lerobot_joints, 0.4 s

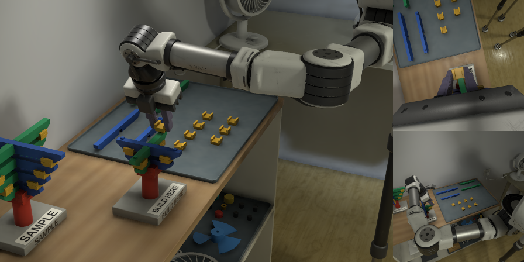R joints -64 92 89 92 66 89 85, 730 94 170, -14 -35 -93, -92 39 0, 25. Torso joints 678. Base. Camera 647 1374 814, 0 -89 -46, -100 -1 1
{"j1.pos": -64.4, "j2.pos": 91.8, "j3.pos": 89.0, "j4.pos": 92.3, "j5.pos": 66.2, "j6.pos": 88.8, "j7.pos": 85.1, "grip.pos": 23, "t1.pos": 677.9, "forward.pos": 0.0, "left.pos": 0.0, "turn_left.pos": 0.0}

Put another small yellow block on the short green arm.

{"j1.pos": -64.4, "j2.pos": 91.6, "j3.pos": 89.3, "j4.pos": 92.4, "j5.pos": 66.5, "j6.pos": 88.5, "j7.pos": 85.2, "grip.pos": 0, "t1.pos": 677.9, "forward.pos": 0.0, "left.pos": 0.0, "turn_left.pos": 0.0}
